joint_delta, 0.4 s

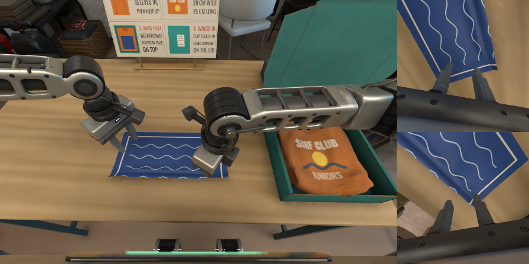R joints 68 25 -90 122 -114 91 41, 298 -34 876, 3 4 -100, 83 -56 0, 38. L joints 91 53 -111 117 84 -70 -59, 366 197 878, -4 -5 -100, -83 56 1, 38. Torso joints 428. Base. Head 0 55. Camera 112 0 1290, 57 0 -82, 0 -100 0

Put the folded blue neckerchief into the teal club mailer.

R475482518498468518677504 L489438521412545492295503 B500500500
